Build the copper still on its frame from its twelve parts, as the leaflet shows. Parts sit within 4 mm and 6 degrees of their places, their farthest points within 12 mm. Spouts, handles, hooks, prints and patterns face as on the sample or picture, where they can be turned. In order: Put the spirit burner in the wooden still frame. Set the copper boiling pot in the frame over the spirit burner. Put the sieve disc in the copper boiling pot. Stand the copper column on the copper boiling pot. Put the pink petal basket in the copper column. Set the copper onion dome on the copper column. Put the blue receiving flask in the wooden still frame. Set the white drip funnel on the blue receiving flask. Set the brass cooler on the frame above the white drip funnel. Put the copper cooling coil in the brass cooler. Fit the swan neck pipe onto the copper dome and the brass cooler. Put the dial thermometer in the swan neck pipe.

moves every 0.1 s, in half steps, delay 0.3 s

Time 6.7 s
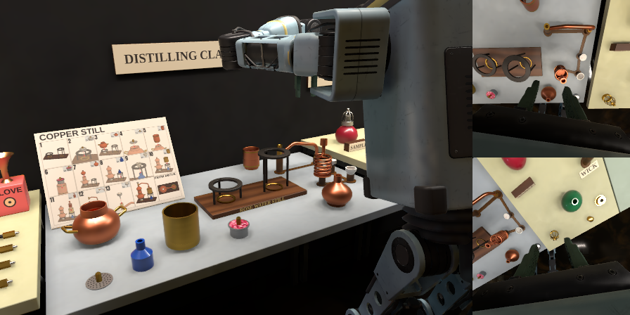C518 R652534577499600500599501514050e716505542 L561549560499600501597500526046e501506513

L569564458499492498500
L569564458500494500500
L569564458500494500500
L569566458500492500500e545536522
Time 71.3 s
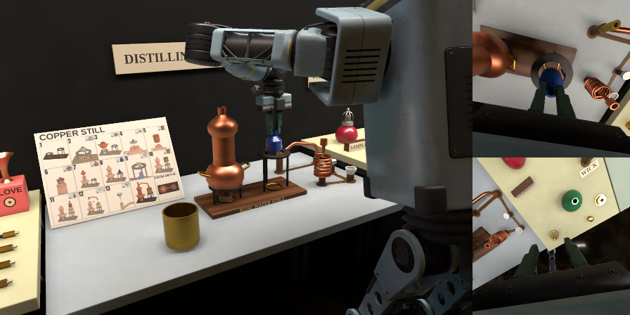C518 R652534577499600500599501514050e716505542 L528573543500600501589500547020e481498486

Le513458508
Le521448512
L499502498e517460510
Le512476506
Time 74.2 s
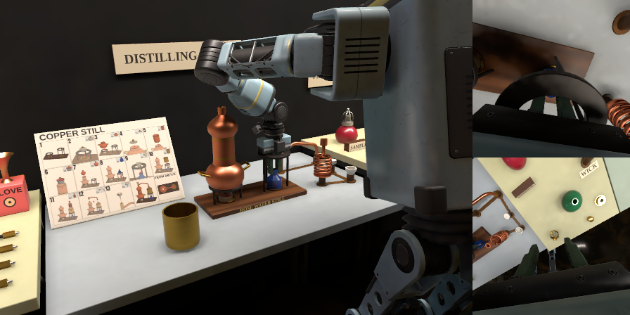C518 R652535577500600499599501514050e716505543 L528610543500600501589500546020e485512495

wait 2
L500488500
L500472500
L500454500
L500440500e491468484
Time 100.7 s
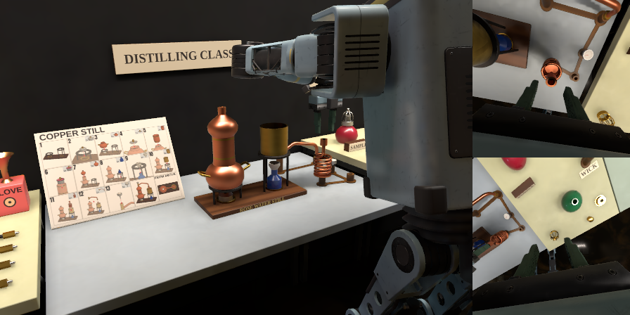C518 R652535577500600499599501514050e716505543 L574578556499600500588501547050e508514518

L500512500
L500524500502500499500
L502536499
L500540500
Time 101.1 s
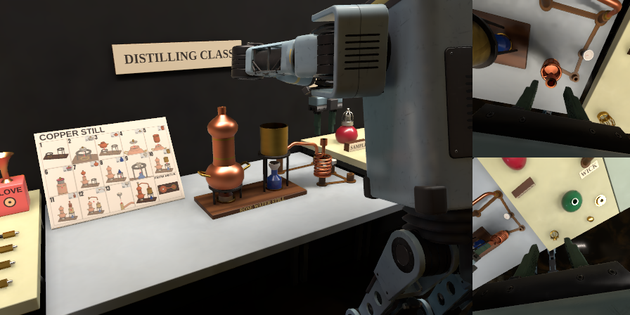C518 R652535577499600499599501514050e716505542 L574579556500600500588500547050e508514518

L500538500e504512499
L500528500
L500514500
hold
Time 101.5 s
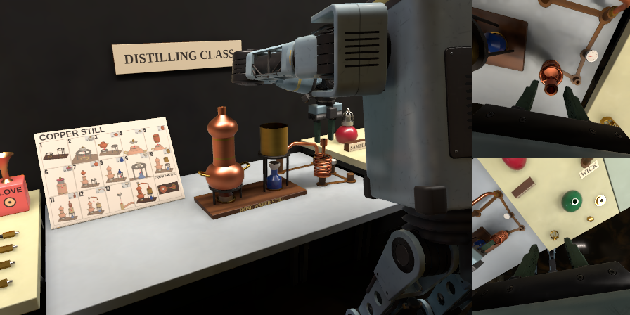C518 R652535577500600499599501514050e716505542 L574587556500600501589500547050e509518518

hold
L500498500500500500460
L500500500500500500460
L500500500500500500460
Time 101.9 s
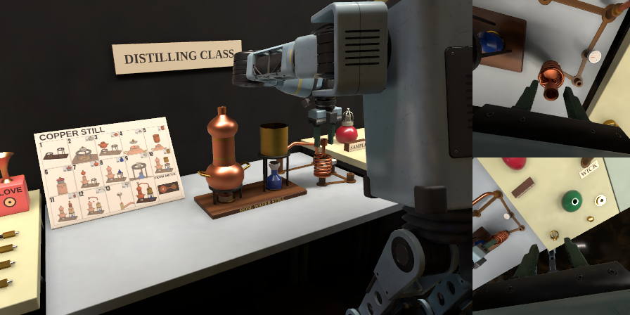C518 R652535577500600499599501514050e716505542 L574589556500600501589500547050e509519518

L500500500500500500470
hold
hold
hold
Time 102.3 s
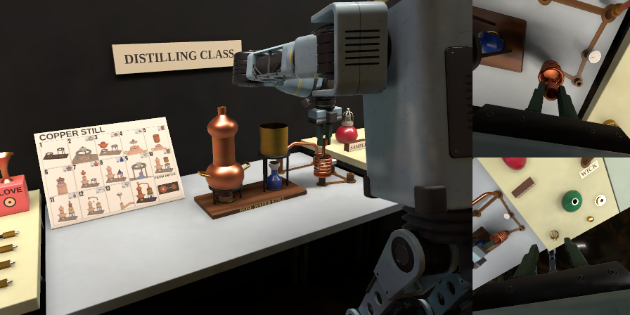C518 R652535577500600499599501514050e716505542 L574589556500600501589500547024e509519518

hold
L500488500
L500476500
L500462500
L500454500
L497444500
L492436499
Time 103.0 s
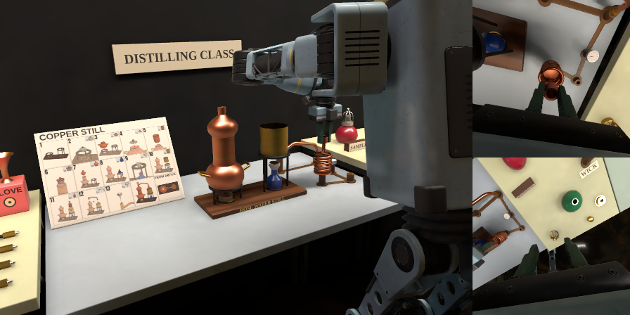C518 R652535577500600499599501514050e716505542 L574585556500600501589500547024e508517518

L482420496
L471410491e474450484
L460406489e468448476
L453408489e466454470
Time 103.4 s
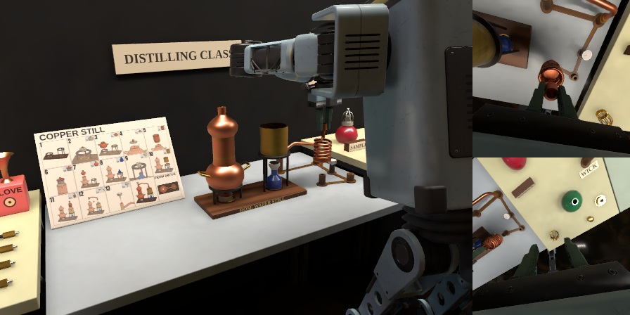C518 R652535577499600499599501514050e716505542 L572570555500600501588500547024e506510516

L447410488e466458466
L446414487e466462463
L445416485
L443414486
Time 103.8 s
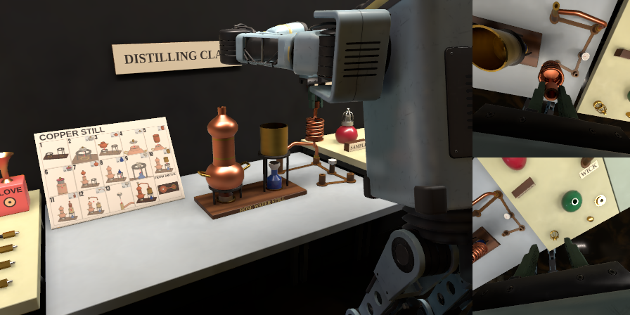C518 R652535577499600499599501514050e716505542 L562550553500600501588499547024e498500510

L440418484
L437422484
L429440480
L424462476
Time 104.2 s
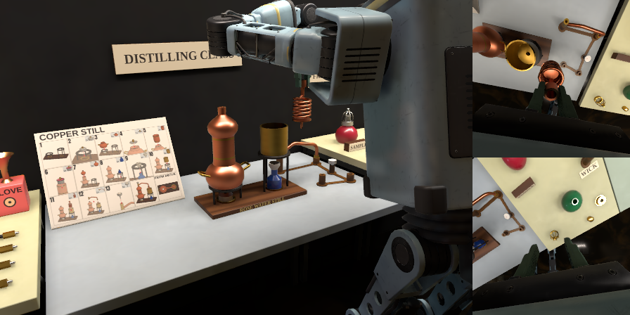C518 R652535577499600499599501514050e716505542 L549531549500600501588499547024e491493501

L426492476e466502446
L437518481
L460528489
L484528494
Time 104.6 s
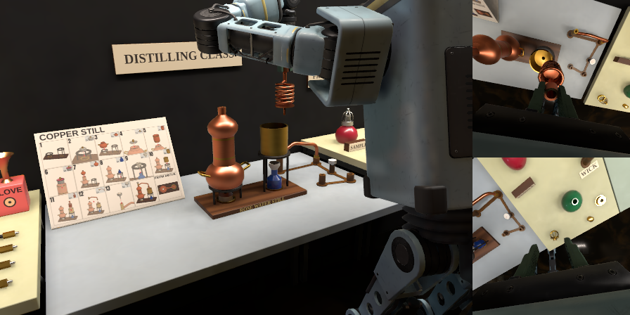C518 R652535577499600499599501514050e716505542 L534523544500600501588499547024e484492490

L497514500
hold
hold
hold
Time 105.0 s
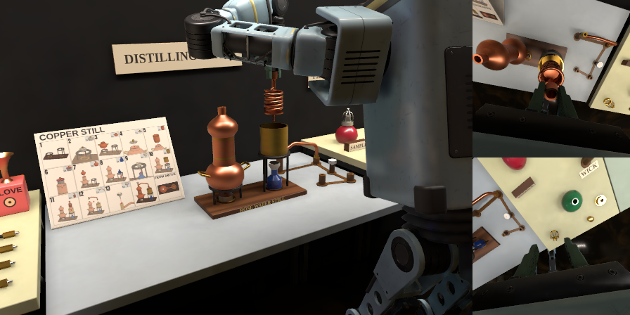C518 R652535577500600499599501514050e716505542 L528528542500600500588500547024e481495485

L500512500
L502524499502500499500
L502542499
L500556500
L500568500
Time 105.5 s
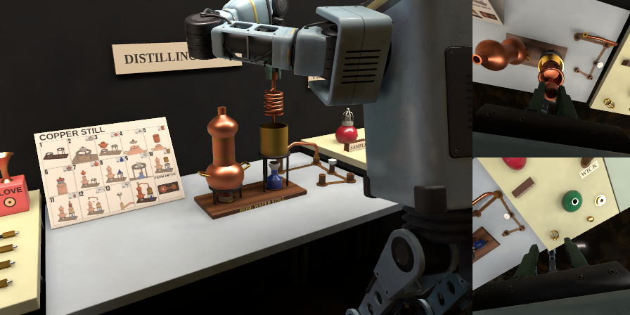C518 R652535577500600499599501514050e716505542 L528530542500600501588500547024e480496485

L500570500
L500564500
L500554500
L500542500
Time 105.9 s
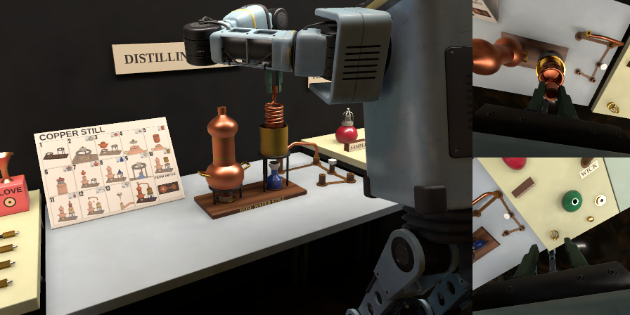C518 R652535577500600499599501514050e716505542 L528543543501600501588499547024e479501484

L500532500e499504498
L502528499
L500526500
L500524500
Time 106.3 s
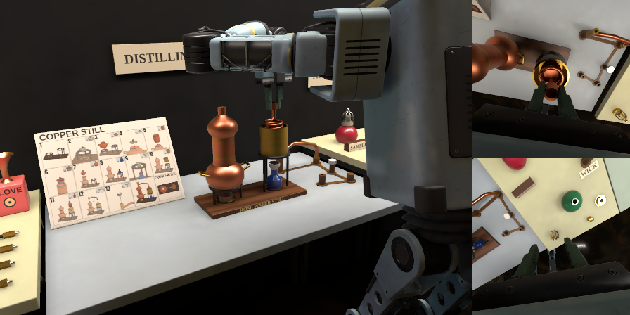C518 R652535577500600499599501514050e716505542 L528555543500600501588499547024e479505483

L500520500
L500512500
hold
hold
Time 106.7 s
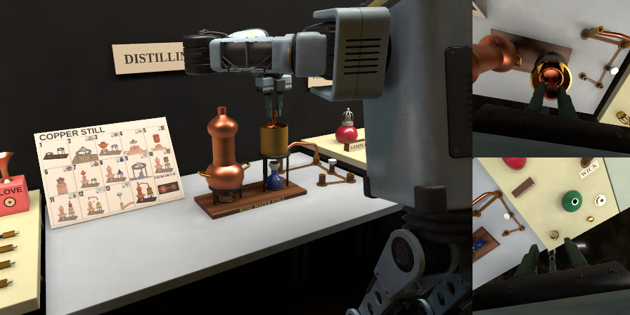C518 R652535577500600499599501514050e716505542 L528560543500600501588499547024e479506483

hold
L500504497500500500518
hold
hold
hold
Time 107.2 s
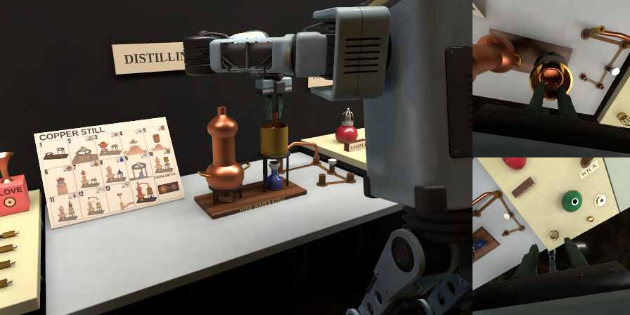C518 R652535577500600499599501514050e716505542 L528561543500600501588499547024e479506483

hold
hold
L498486501500500500494
L500470503
L502452506
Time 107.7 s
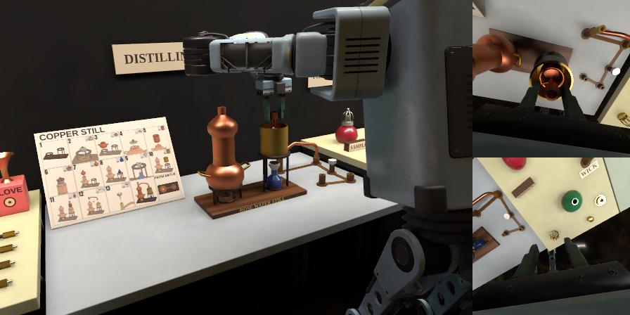C518 R652535577500600499599501514050e716505542 L528561542500600501588499547042e479507483

L508442514
L516452540
L524476564
L528512581e540494570
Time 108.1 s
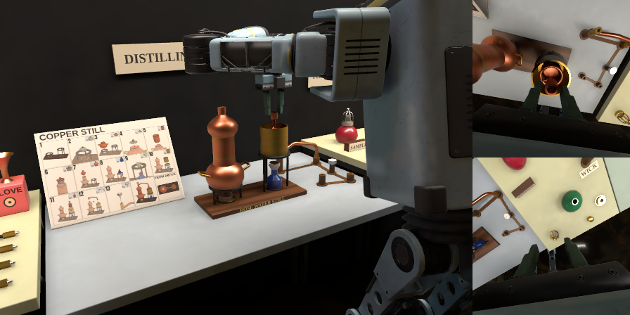C518 R652535577500600499599501514050e716505542 L528553543500600501588499547036e479504485

L529542585
L522560583
L514570578
L510580576500500500500
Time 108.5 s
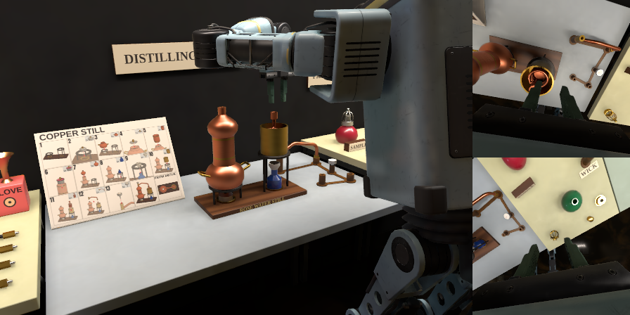C518 R652535577500600499599500514050e716506543 L534552558500600501588499547036e488503499

L509580575
L508582573501500502500
L506584570e559534544
L504584556e556534536
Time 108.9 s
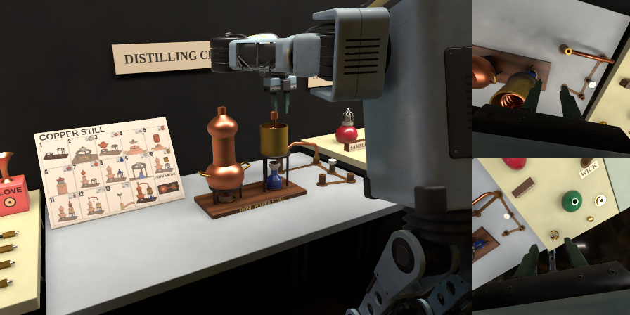C518 R652535577500600499599500514050e716505543 L537567575500600500588500547036e498510511

L503578542
L500564524
L498542511
L500518503
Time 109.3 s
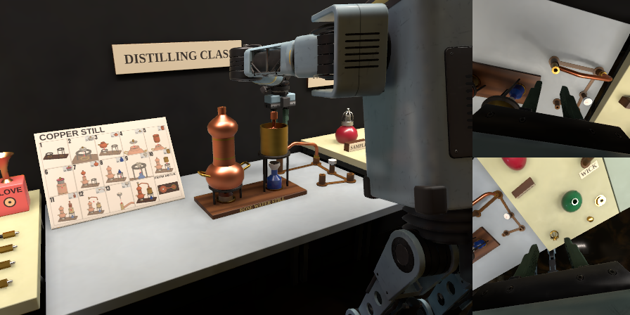C518 R652534577500600500599501514050e716505542 L538584588500600500588500547036e510518519

L499506498
hold
hold
L500510500
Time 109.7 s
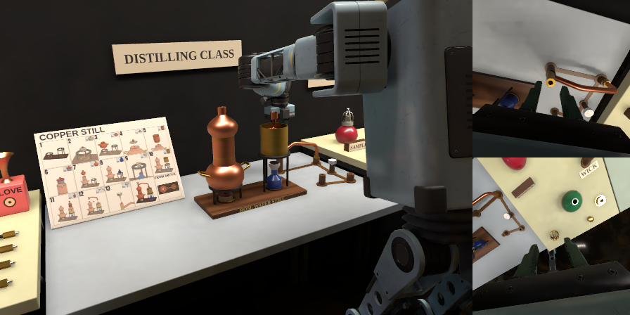C518 R652535577500600499599501514050e716505542 L538592591500600500589500546036e512521520

L499520498
L500534497
L500540500500498500500
L500536500
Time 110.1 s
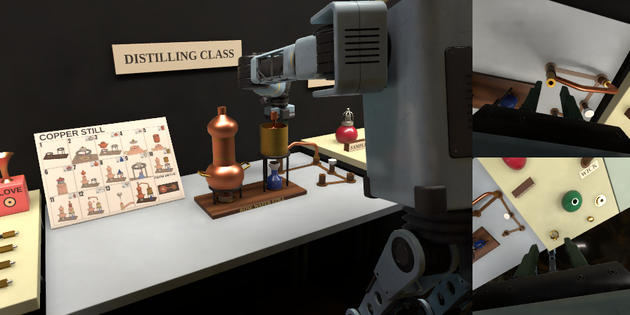C518 R652535577500600499599501514050e716505542 L538593590500600500589500547036e513522520

L501524502
L500512500
hold
hold
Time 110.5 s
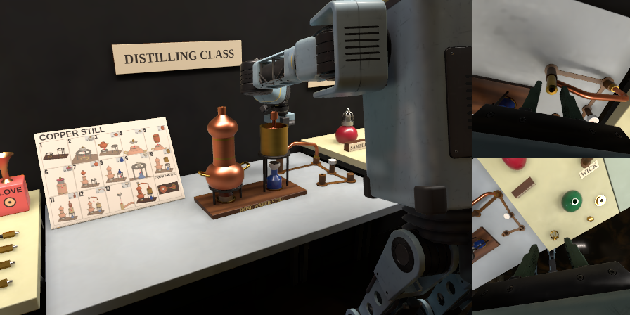C518 R652535577500600499599501514050e716505542 L538601590500600500588500547036e515526520

L500500500500500500464
hold
hold
hold
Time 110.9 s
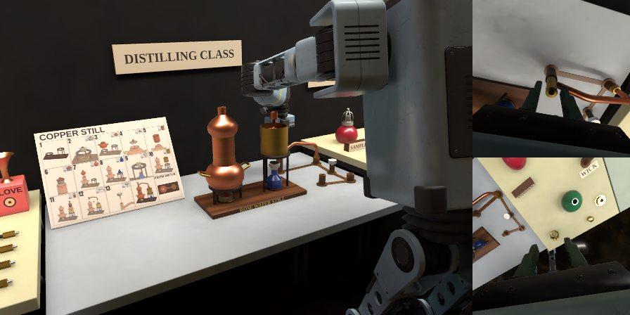C518 R652535577500600499599501514050e716505542 L538602590500600500588500547036e515527520

hold
hold
L500488500
L500474500
L498458497
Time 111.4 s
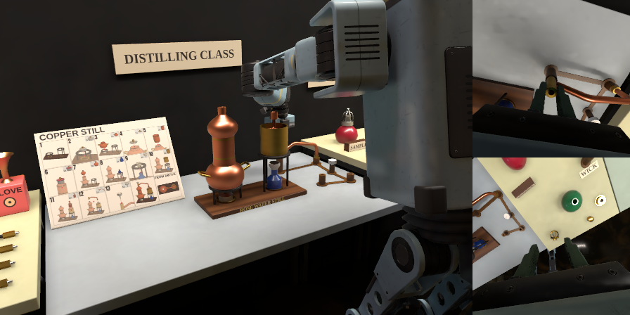C518 R652535577500600499599501514050e716505542 L538602590500600500588500547020e515527520

L491448491e474468491
L479432478e457458481
L466422466e442456468
L456420455e435460458
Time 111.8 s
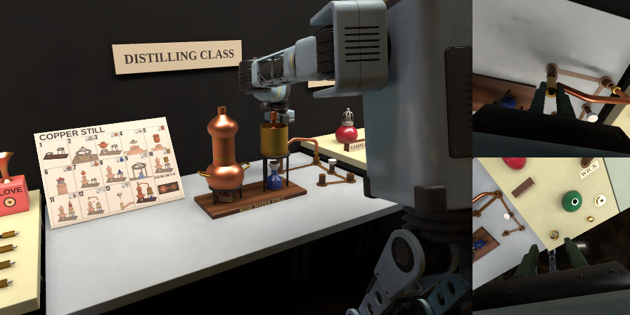C518 R652535577499600499599501514050e716505542 L537594589499600500588501547020e511522519

L454422449e436462452
L450422447e441462449
L450420447
L452422446
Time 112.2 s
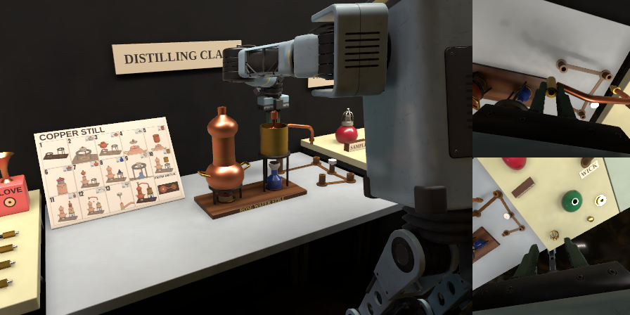C518 R652535577500600499599501514050e716505542 L528577580499600500588500547020e498513510

L450426445
L452428443
L452426441
L455426437
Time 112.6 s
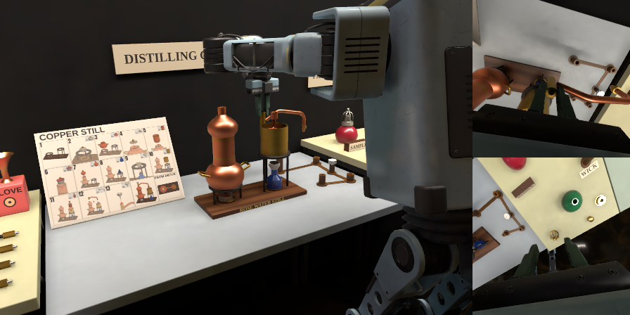C518 R652535577499600499599501514050e716505542 L518560568499600500588500547020e487506498

L456428435
L458430434
L458432431
L456436428e477486430
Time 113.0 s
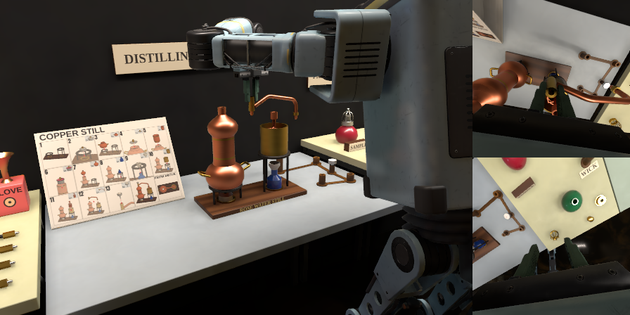C518 R652535577499600499599501514050e716505542 L508544554499600500588500547020e479502484

L452444426e481488432
L449454421
L447468420
L452488426
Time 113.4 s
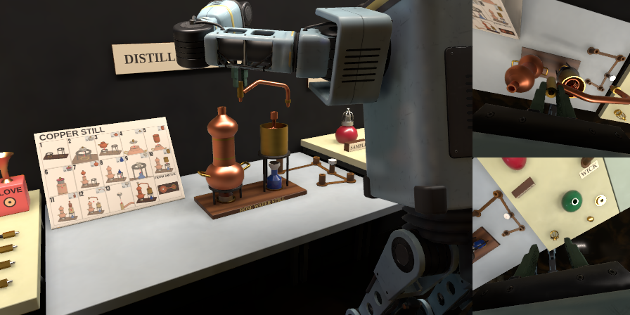C518 R652535577499600499599501514050e716505542 L498531538500600500588500547020e474499469

L459508439
L473520463
L488522484
L498514497
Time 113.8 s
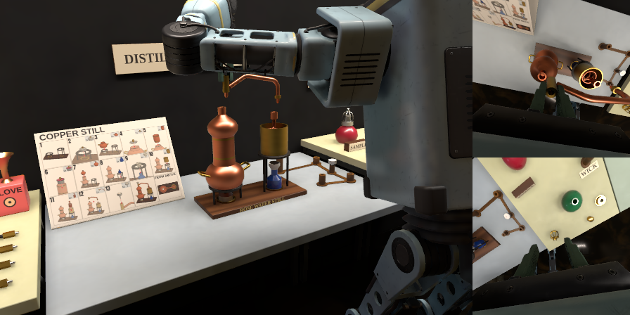C518 R652535577499600499599501514050e716505543 L488528522500600500588500547020e472502453

L500504500
hold
hold
L500508500500500497500
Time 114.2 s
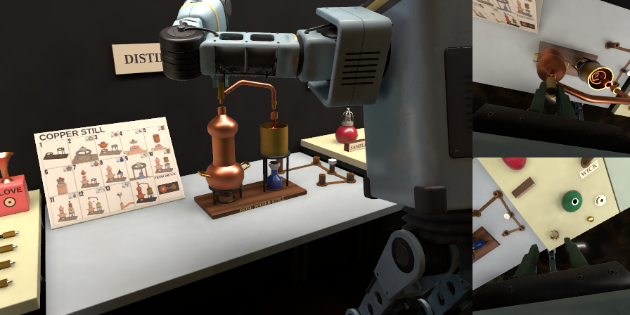C518 R652535577500600499599501514050e716505543 L486531520500600500588501548020e472503450

L501518502
L501524502
L500524500
L500522500502500499500
L500518500
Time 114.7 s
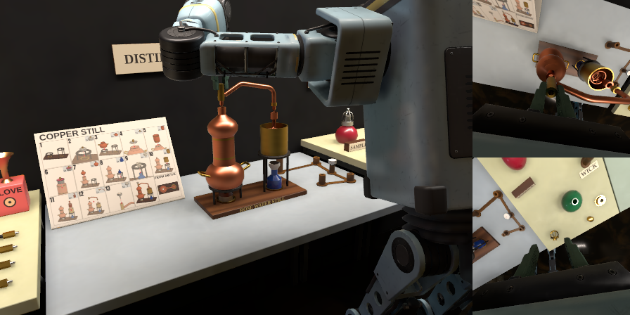C518 R652535577500600499599501514050e716505543 L486534520500600500588500548020e472504449

hold
hold
hold
L501506502500500500511
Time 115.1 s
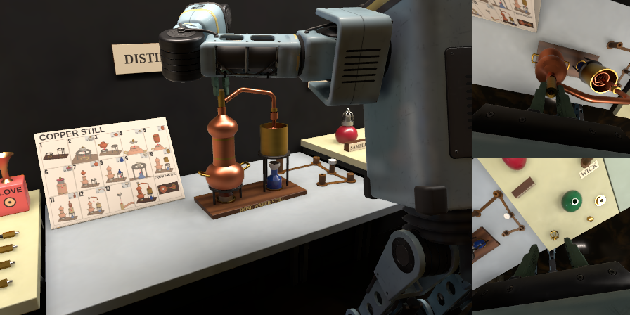C518 R652535577499600499599501514050e716505543 L486538520500600500588500548020e472504448

hold
L500504500
hold
hold
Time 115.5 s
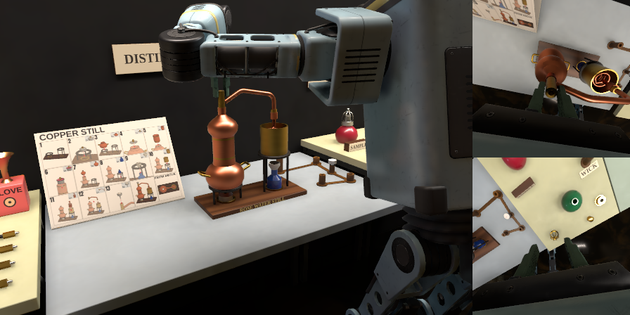C518 R652535577500600499599501514050e716505543 L486538520500600500588500548031e472505448

hold
hold
L500488500
L501474502
L505458504500498500500
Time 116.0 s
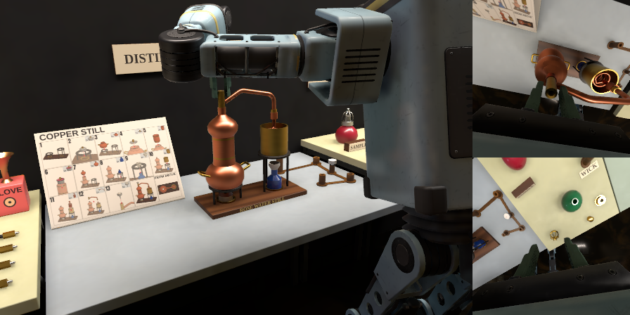C518 R652535577500600499599501514050e716505543 L486538520500600500588500548031e472505448

L515448507501496502500
L542450517501492502500
L569460527501488502525
L586472534501486502500e507472561
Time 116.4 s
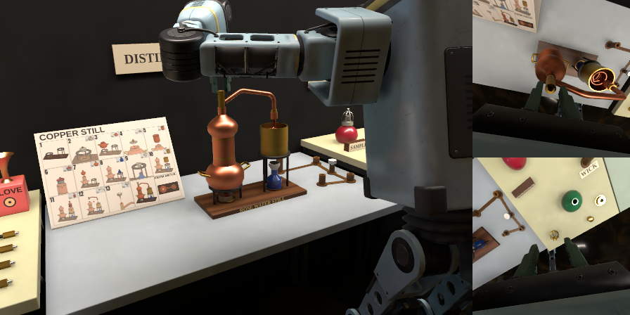C518 R652535577500600499599501514050e716505543 L487531520500600500587500549031e472503451

L593484537502486503500
L596496537502486503500
L597508536501486502500
L596516534501486502500
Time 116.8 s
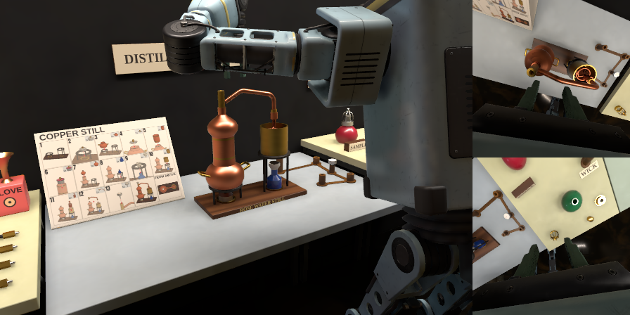C518 R652535577500600499599501514050e716505543 L503523527499600502583500556056e473498464

L595524533503486500500
L594534531503486500500e529490568
L590540529502486503500e536490570
L582548532502486503500e537500569
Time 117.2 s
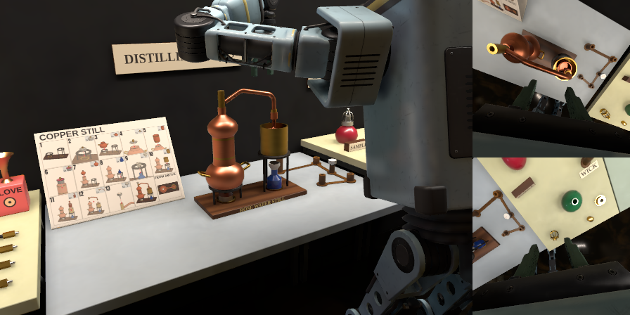C518 R652535577500600499599500514050e716505543 L524525535496600503576501565056e479495480

L577558536503486500500e542508569
L571564540503486500500e542516566
L566566544504486502500e545520563
L561570545502486503500e549522561
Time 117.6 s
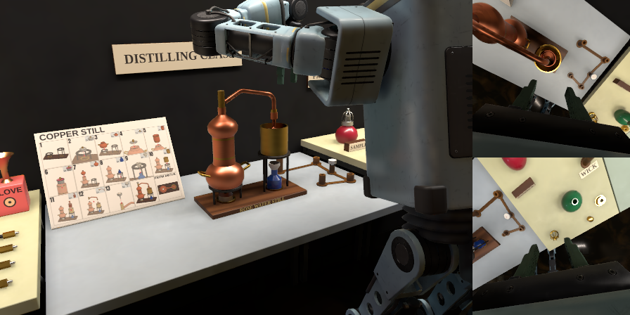C518 R652535577500600499599501514050e716505542 L543535542493600504569502572056e487494496

L560570546502486503500
L555572546504486502500
L554574548504486502500
L551576547504486502500
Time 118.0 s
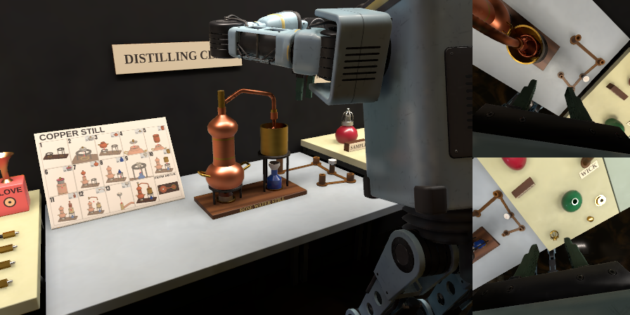C518 R652535577500600499599500514050e716505542 L557550552491599505560502580056e499499510

L549576548503486500500
L548576549501486502500e564536538
L546578551502486503500e567534535
L545578549504486502500e568540530
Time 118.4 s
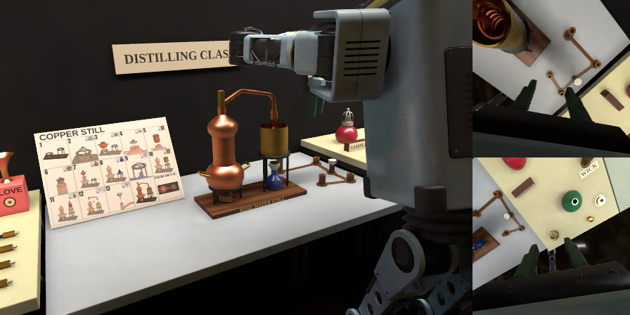C518 R652535577500600499599500514050e716505542 L569567562488599506551501586056e511507521

L545580549504486502500e572546525
L544580547504486502500e576546520
L541582544502486503500
L536578540504488502500
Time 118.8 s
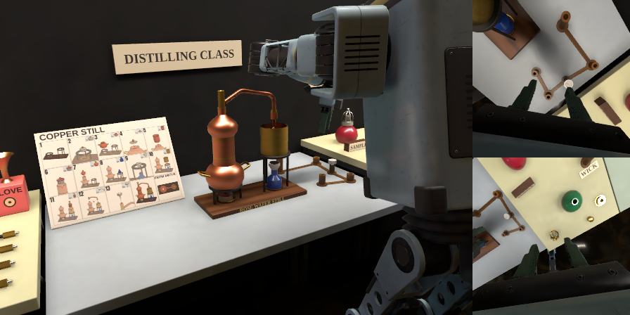C518 R652535577500600499599500514050e716505542 L579584573486599505542501591056e527516528

L529570533504490502500
L515554521503492500500
L507534510501496502500
L501514504501498502500
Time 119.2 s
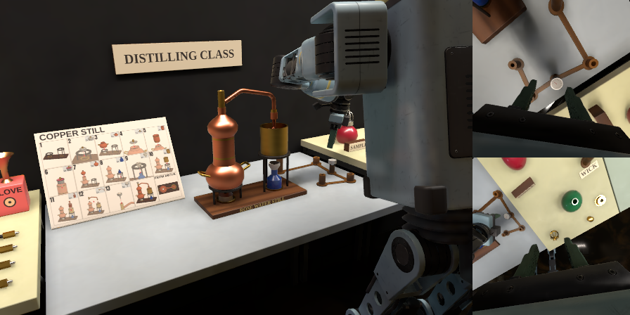C518 R652535577500600499599501514050e716505542 L588601582484598506532500595056e544527530

L498504501
hold
hold
L500508500
